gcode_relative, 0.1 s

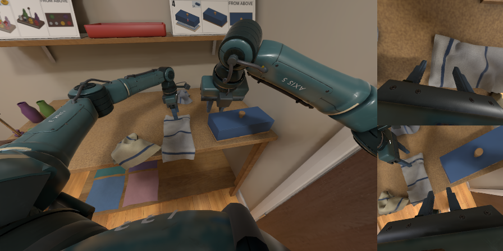R 466 58 245, 40 15 -90, 34 -94 -1, 31. L 608 268 74, 1 -17 -99, -94 -34 5, 65. Base. Head 19 41. Camera 109 27 476, 71 24 -66, 32 -95 0

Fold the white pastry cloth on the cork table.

T2 G91 G1 X0.8 Y0.2 Z-4.0 A0.2 B0.0 C0.8 S62.2
